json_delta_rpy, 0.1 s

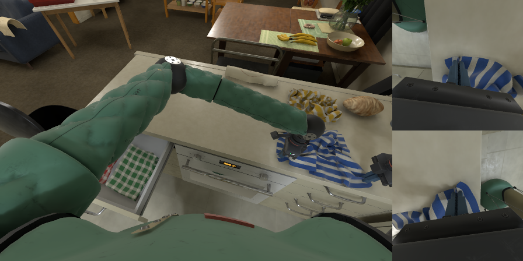R 338 -700 928, 0 0 -100, -97 24 0, 3. L 448 -391 929, 0 0 -100, 90 -43 0, 3. Base. Head 0 55. Camera 128 -7 1580, 57 0 -82, 0 -100 0

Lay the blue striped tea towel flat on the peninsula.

{"right": {"position": {"x": -0.3, "y": 0.5, "z": 1.5}}, "left": {"position": {"x": 0.0, "y": -0.2, "z": 0.8}, "grip": 0.00}}
